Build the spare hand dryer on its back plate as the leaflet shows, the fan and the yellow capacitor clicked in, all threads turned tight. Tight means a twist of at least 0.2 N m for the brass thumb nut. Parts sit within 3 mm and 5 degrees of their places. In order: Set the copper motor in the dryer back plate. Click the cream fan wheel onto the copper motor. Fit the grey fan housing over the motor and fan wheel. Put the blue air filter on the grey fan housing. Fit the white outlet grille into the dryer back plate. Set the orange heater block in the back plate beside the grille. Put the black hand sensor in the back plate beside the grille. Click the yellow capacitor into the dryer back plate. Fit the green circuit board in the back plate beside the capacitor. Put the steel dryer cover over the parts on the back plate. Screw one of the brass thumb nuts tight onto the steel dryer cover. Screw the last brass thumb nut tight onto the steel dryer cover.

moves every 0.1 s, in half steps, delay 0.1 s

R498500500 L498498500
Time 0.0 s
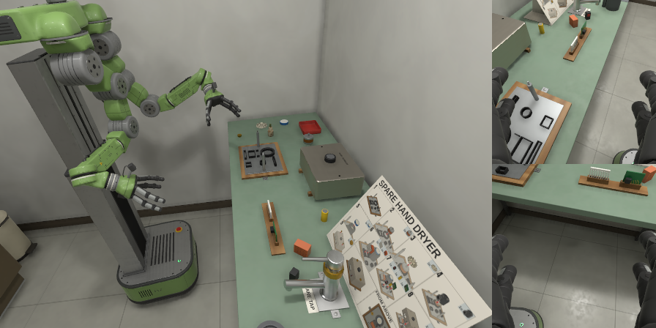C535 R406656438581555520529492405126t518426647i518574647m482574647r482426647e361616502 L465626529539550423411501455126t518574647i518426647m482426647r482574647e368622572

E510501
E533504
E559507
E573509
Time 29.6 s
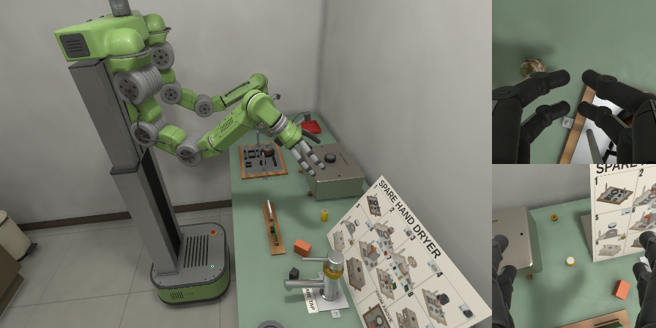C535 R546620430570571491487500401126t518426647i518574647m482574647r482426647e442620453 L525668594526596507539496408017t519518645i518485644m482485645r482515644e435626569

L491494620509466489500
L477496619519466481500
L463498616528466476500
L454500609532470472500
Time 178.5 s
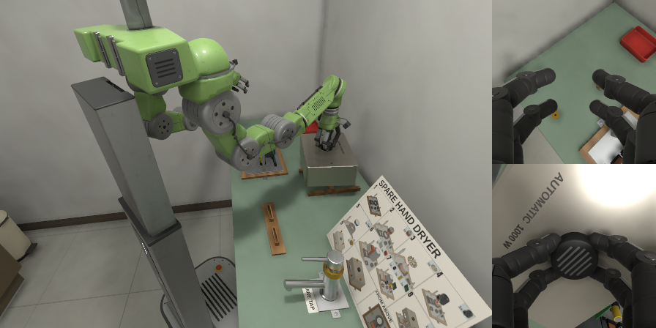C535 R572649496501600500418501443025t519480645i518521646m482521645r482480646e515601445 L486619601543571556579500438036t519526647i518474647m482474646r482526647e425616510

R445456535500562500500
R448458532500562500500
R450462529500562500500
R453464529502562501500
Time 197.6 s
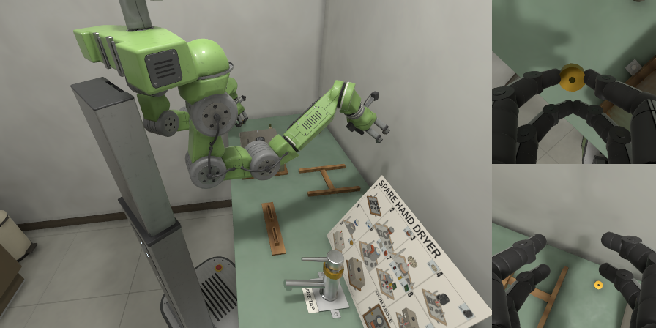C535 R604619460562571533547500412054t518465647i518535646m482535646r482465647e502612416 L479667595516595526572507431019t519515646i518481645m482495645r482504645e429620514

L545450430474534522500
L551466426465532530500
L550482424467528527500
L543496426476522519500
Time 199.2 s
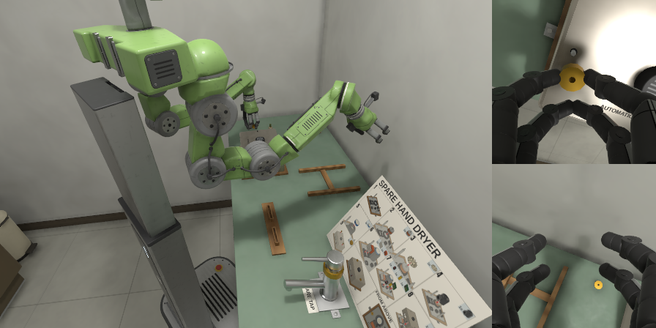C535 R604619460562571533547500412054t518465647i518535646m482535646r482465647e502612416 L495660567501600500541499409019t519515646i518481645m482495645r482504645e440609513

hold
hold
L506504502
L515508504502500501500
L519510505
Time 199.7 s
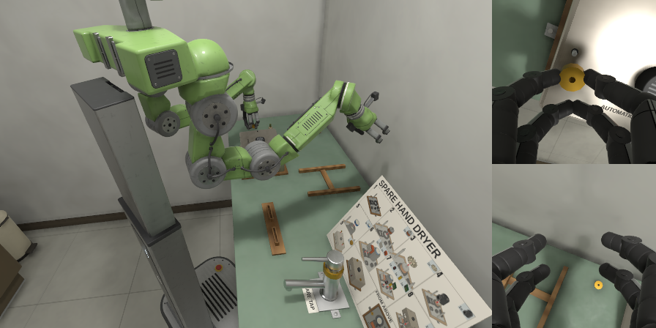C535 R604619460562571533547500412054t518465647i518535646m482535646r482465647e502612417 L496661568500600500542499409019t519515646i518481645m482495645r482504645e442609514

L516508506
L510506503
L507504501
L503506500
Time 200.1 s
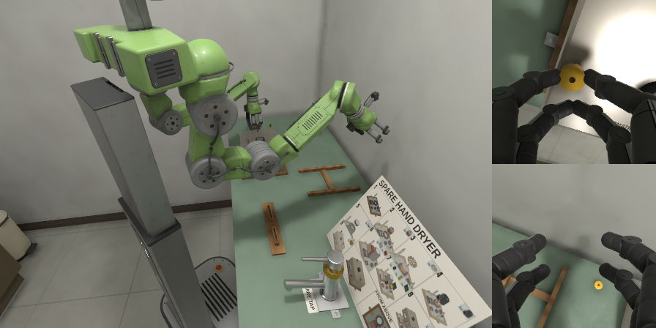C535 R604619460562571533547500412054t518465647i518535646m482535646r482465647e502612417 L499663569500600500542500409019t519515646i518481645m482495645r482504645e444608515

L500508500
L497510500
L496510499
L498510499
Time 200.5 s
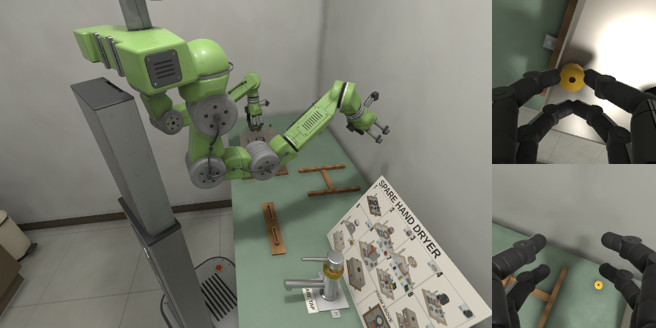C535 R604619460562571533547500412054t518465647i518535646m482535646r482465647e502612416 L500665569500600500541500409019t519515646i518481645m482495645r482504645e444609516

L497512497
L497512497
L495512496
L494512498
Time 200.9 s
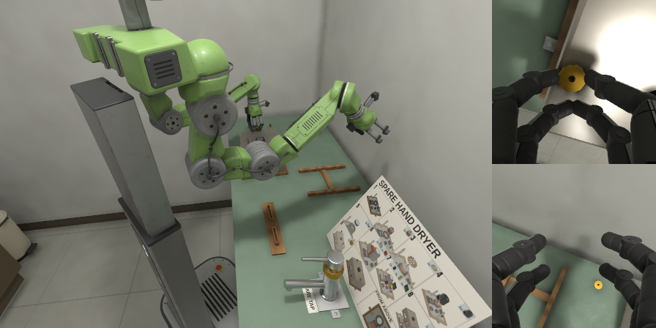C535 R604619460562571533547500412054t518465647i518535646m482535646r482465647e502612417 L500665569501600501542500409019t519515645i518481645m482495645r482504645e444610516

hold
hold
hold
L497502503500512500500t500473486i501539479m500536474r500464473
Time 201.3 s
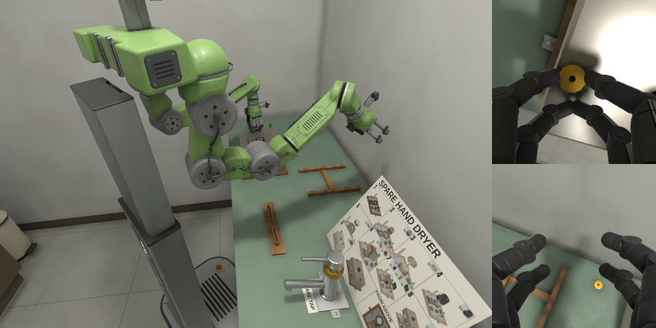C535 R604619460562571533547500412054t518465647i518535646m482535646r482465647e502612417 L500667569500600500541500409019t519515645i518481645m482495645r482504645e444610515

L496502505499528502500t500474486i501537480m500535475r500465474
L495502509499546502500t500475487i501536481m500534476r500466475
L493502512500564500500t500476488i501535482m500533478r500466477e504512508
L494502516500590500500i501535482r500467477
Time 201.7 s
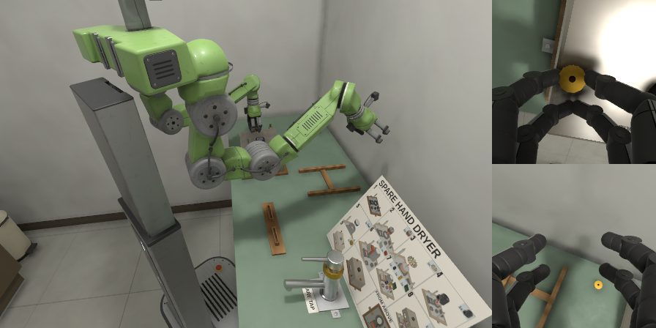C535 R604619460562571533547500412054t518465647i518535646m482535646r482465647e502612417 L499667570500600500518500402019t519515646i518481645m482495645r482504645e444611516

L499502520500610500500i501534483m500532478
L503502521499622502500t500476488i501534483
L507502519500624500500i501533484m500532479r500468478
L513504516500624500500i501532484
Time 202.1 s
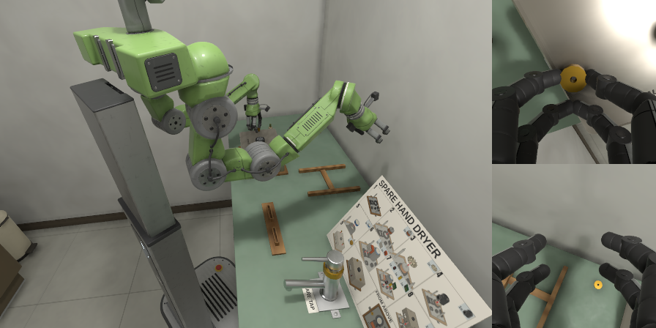C535 R604619460562571533547500412054t518465647i518535646m482535646r482465647e502612417 L499667573499600500443500418019t519516646i518482645m482495645r482504646e446613519

L517502511500624500500i501531484
L519502508500624500500
L520502504500624500500
L521502499500622500500
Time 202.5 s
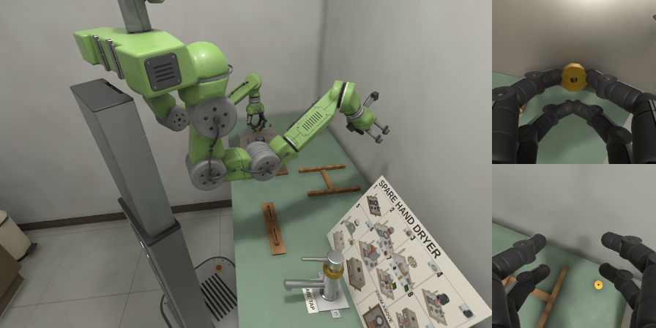C535 R604619460562571533547500412054t518465647i518535646m482535646r482465647e502612417 L502667576499600500402499482019t519517646i518482645m482495645r482504646e448614521

L519502495501622498500
L518502491500624497500
L516502487498624499500i501531484m500531479
L511502483500624500500i501531484
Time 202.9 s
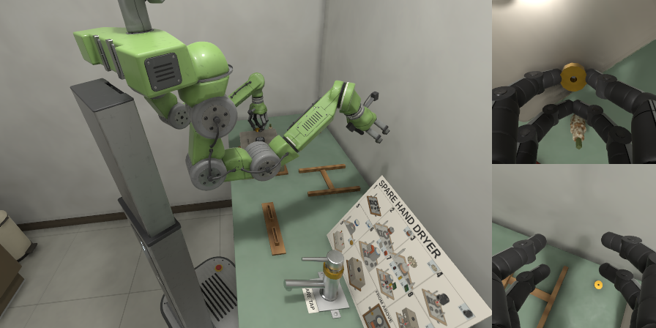C535 R604619460562571533547500412054t518465647i518535646m482535646r482465647e502612417 L506667575500600500424500565019t519516646i518482645m482495645r482504646e451615522

L508502481501624498500i501531484
L504502480500624497500i501532484
L499502479498624499500t499476488i501532484
L494502479498624499500i501532484
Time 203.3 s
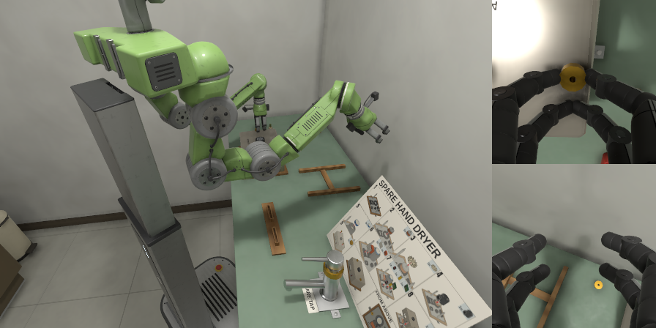C535 R604619460562571533547500412054t518465647i518535646m482535646r482465647e502612417 L507667571500600500513500599019t519516646i518481645m482495645r482504646e451619520

L490502481500626500500i502533484
L487502484500624500500i502532484
L485502487498618499500i502533483
L486502491498592499500i502533483
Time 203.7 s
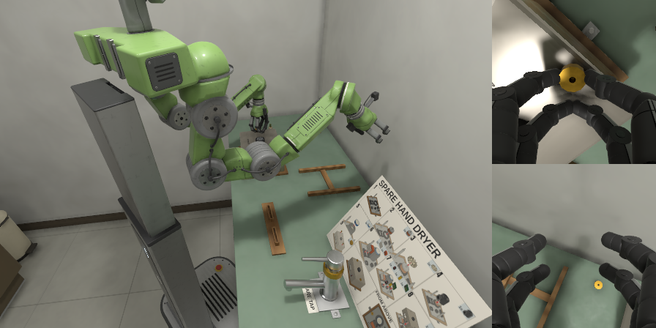C535 R604619460562571533547500412054t518465647i518535646m482535646r482465647e502612417 L506667568499600501579500561019t519515646i518481646m482495645r482504646e450622518

L489502494500558500500i502533483
L494502498499528502500i502533483
Li502533483
Li502533483
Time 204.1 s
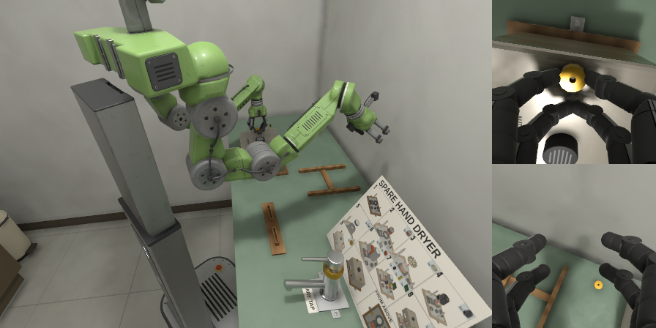C535 R604619460562571533547500412054t518465647i518535646m482535646r482465647e502612417 L504667567499600500598501519019t518515646i518481646m482495645r482504646e449623517

Li502533483e500512503
Li502533483
Li502533483
L498498499500500500500i501533483
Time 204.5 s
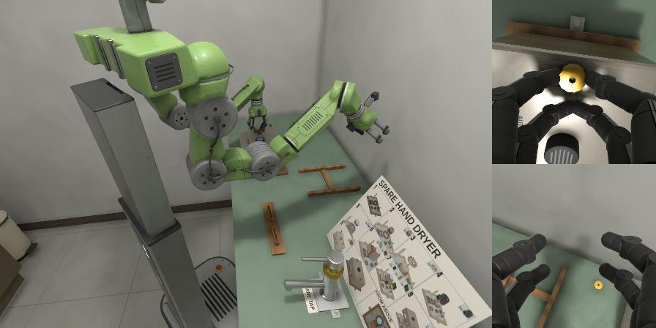C535 R604619460562571533547500412054t518465647i518535646m482535646r482465647e502612417 L504667567500600500598500519019t518515646i518481646m482495645r482504646e449624517

Li501533483
Li501533483
Li501533483
Li501533483
Li501533483
Lr500469478
Lm500530479r500470478
Lt500478490i500532485m500528481r500472480
L498500499t500489496i500516494m500513492r500487492
L498502499t500501500i500501500m500497500r500503500
Li500499500m500495501r500505501
L497502497500498500500t500501500i500499500m500495501r500505501
L498502499500494500500t500502500i500499500m500496500
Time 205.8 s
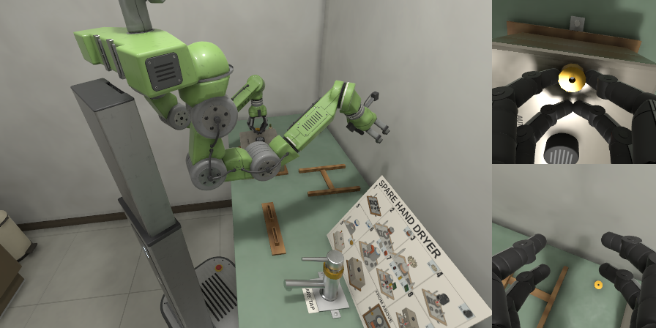C535 R604619460562571533547500412054t518465647i518535646m482535646r482465647e502612417 L504667567499600500598500519023t518517646i518479646m482491646r482508646e449624517

L500502500500488500500t500503500i500498500m500497500r500503500
L500498500498476499500t500510500i500491500m500487500r500513500
L503496500498458499500t500508500i500490500m500486501r500517500
L506494502500438500500t500503501i500494501
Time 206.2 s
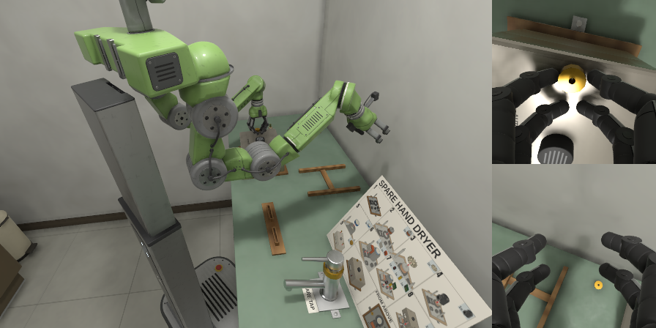C535 R604619460562571533547500412054t518465647i518535646m482535646r482465647e502612417 L505667567500600500596501528031t518522646i518476646m482485646r482513646e449624517

L509494508502420501500i500500501r500507500
L510494510502402501500i500503500
L508496512501386498500i500505500r500500501
L506498515501380498500
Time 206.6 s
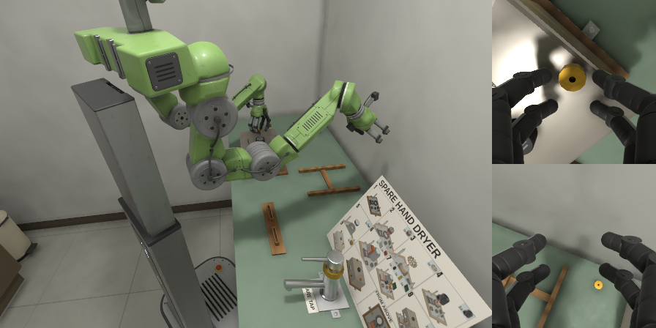C535 R604619460562571533547500412054t518465647i518535646m482535646r482465647e502612417 L506667568499600500566501575039t518525647i518471647m482475646r482526646e450621519

L502500517500378500500i500503500r500499500
L499496517500378500500
L494498516500378500500
L490498515502378501500
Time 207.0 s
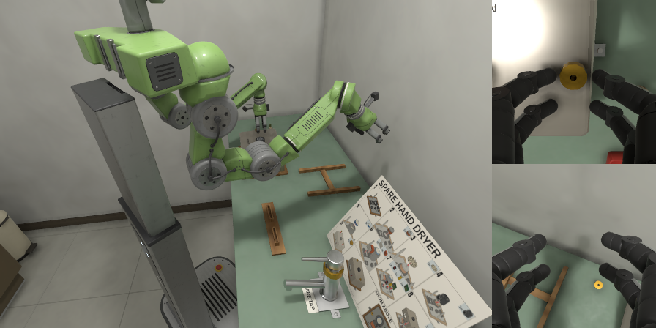C535 R604619460562571533547500412054t518465647i518535646m482535646r482465647e502612417 L508666572499600499485500599035t518525647i518475647m482475646r482525646e451616521

L486498514502376501500
L484498510501378498500
L481498507501378498500
L479498503500378500500
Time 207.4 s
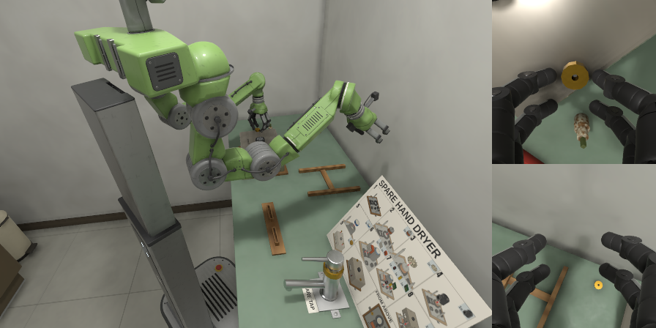C535 R604619460562571533547500412054t518465647i518535646m482535646r482465647e502612417 L505666575500600500413500550035t518525647i518475647m482475646r482525646e450612522

L479498501500376500500
L478498495500378500500
L482498490502378501500
L483498486500376500500
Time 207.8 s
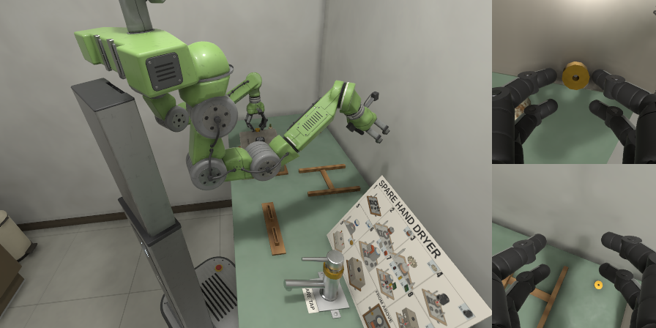C535 R604619460562571533547500412054t518465647i518535646m482535646r482465647e502612417 L501666575500600500411500454035t518525647i518475647m482475646r482525646e447609520

L486498483500378500500
L488498483500378500500
L494498482500378500500
L498500480500376500500
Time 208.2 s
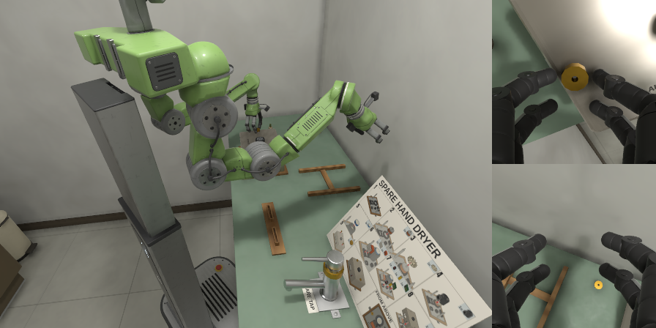C535 R604619460562571533547500412054t518465647i518535646m482535646r482465647e502612417 L499666572500600500479500402035t518525647i518475647m482475646r482525646e444606517

L501502480500376500500
L505502481500378500500
L508502484500382500500
L507504488500414500500
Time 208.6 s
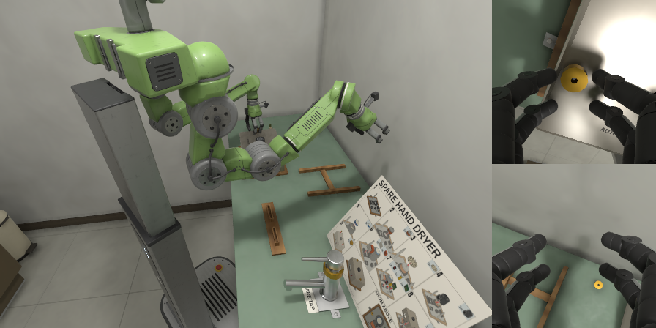C535 R604619460562571533547500412054t518465647i518535646m482535646r482465647e502612417 L499667569500600500554500416035t518525647i518475647m482475646r482525646e444603515

L502504494500460500500
L498506499
L497508500
L496508499
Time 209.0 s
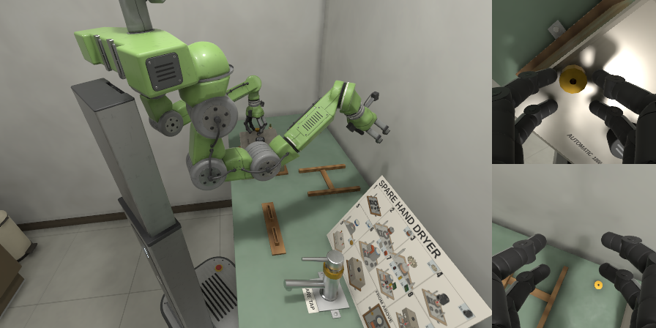C535 R604619460562571533547500412054t518465647i518535646m482535646r482465647e502612417 L501667567500600500582500443034t518525647i518475647m482475646r482525646e444601515

Lm500501500
Lt500500499
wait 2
L497504497t500496500i500505500m500504500r500496500
L497496497
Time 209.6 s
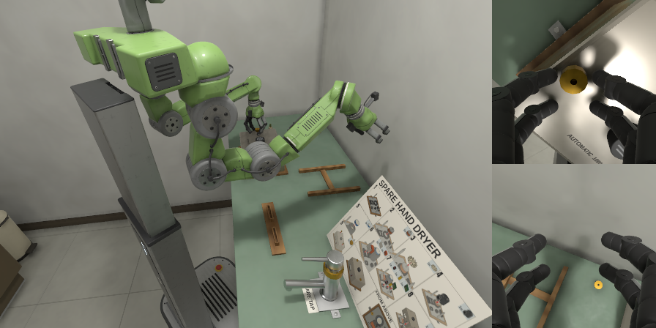C535 R604619460562571533547500412054t518465647i518535646m482535646r482465647e502612417 L501667568500600500582500443034t518525646i518475646m482475646r482525646e444601515

L497494497m500504500r500496500
L498494499500502500500t500496500i500505500m500504500r500496500
Lt500496500i500505500m500504500r500496500
L497498497500502500500t500496500i500500499m500504500r500496500
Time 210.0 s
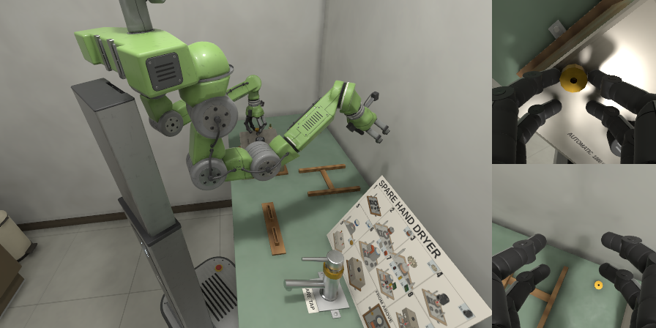C535 R604619460562571533547500412054t518465647i518535646m482535646r482465647e502612417 L501667567500600500582500443024t518520646i518480647m482480646r482520646e444601515

Lt500501500i500500499m500504500r500496500
L497500500500502500500m500504500r500496500
L497498500500504500500m500504500r500496500
L497498500500506500500i500500501m500504500r500496500
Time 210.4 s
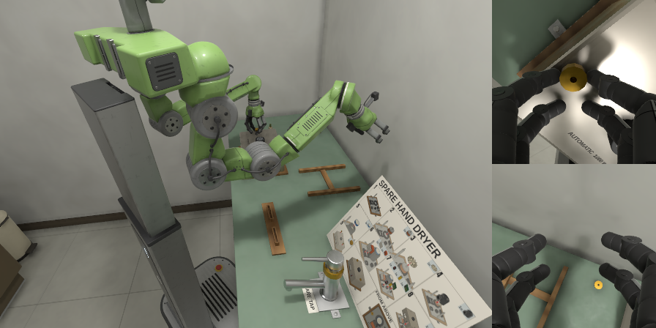C535 R604619460562571533547500412054t518465647i518535646m482535646r482465647e502612417 L500667567500600500581500442025t518520646i518479646m482485646r482516646e444601515

L497498500500514500500m500504500r500496500
L494500501500524500500i500501500m500501500r500500501
L492498504500542500500t500490496i500516494m500513494r500487494
L492498506500560500500t500498500i500504499m500502500r500498500
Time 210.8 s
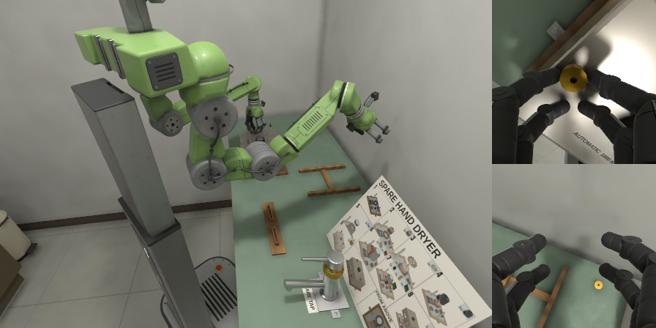C535 R604619460562571533547500412054t518465647i518535646m482535646r482465647e502612417 L500667568499600500573500431024t518520646i518480647m482489646r482512646e444601515

L494498511498584499500t500498499i500505498m500502499r500497499
L493498515498606499500t500488496i500518493m500513494r500487494
L496498517501618498500t500479491i500531485m500525485r500474485
L500498518501622498500t500477489i500534482m500527482r500472482
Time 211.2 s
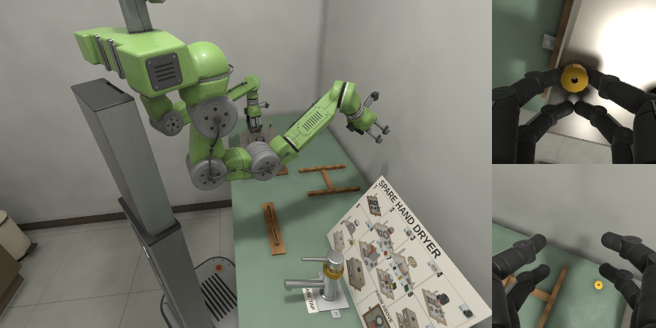C535 R604619460562571533547500412054t518465647i518535646m482535646r482465647e502612417 L499667570499600499526499404021t518518646i518482646m482494644r482507644e444603516

L503498518500624500500t500476489m500527483
L507498516500624500500r500473483
L510498513498622499500
L512498510498622499500
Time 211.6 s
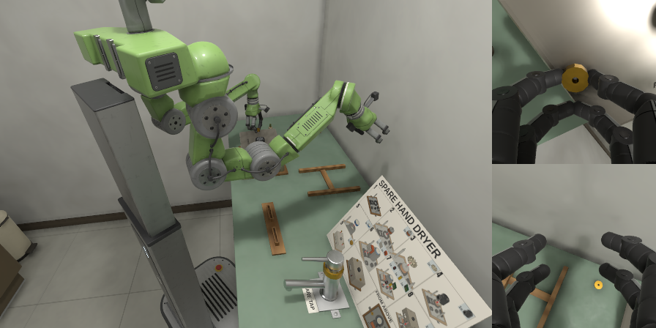C535 R604619460562571533547500412054t518465647i518535646m482535646r482465647e502612417 L500667574499600500433499426019t519518646i518483646m482495643r482505644e446606520

L515498507500624500500
L517496504501622498500
L517498498501622498500
L517498496498624499500
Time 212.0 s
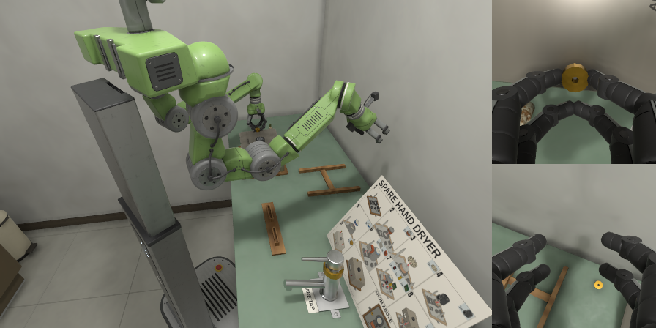C535 R604619460562571533547500412054t518465647i518535646m482535646r482465647e502612417 L503667576499600500400499494019t519518646i518483646m482495643r482505644e448608521

L515498492498622499500
L515496489500622500500
L510496485500624500500
L507496482498622499500
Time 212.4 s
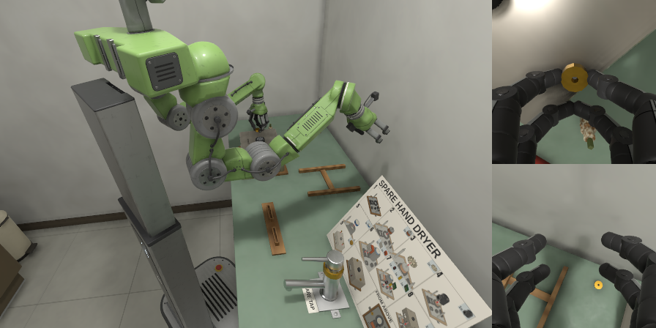C535 R604619460562571533547500412054t518465647i518535646m482535646r482465647e502612417 L507667574499600500441500581019t519518646i518483646m482495643r482505644e451611521

L504498483498622499500
L500496482500622500500
L495496481500624500500
L491498482498622499500
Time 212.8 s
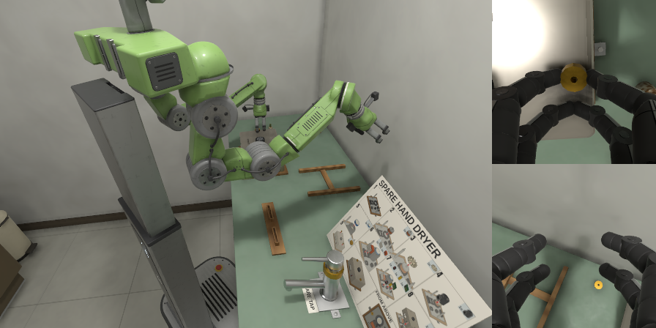C535 R604619460562571533547500412054t518465647i518535646m482535646r482465647e502612417 L507667571499600500515500599019t519517646i518482646m482495643r482505644e451614519

L487496484498624499500
L485496487500624500500
L485498490500612500500
L485498493500594500500
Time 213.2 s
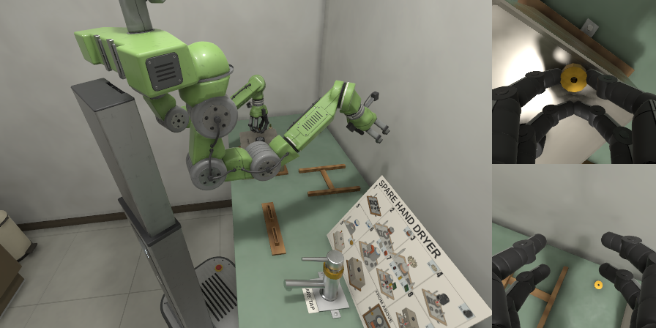C535 R604619460562571533547500412054t518465647i518535646m482535646r482465647e502612417 L505667567499600500586501551019t519517646i518482646m482495643r482505644e448618517

L490496497500564500500
hold
L498498499500506500500
hold
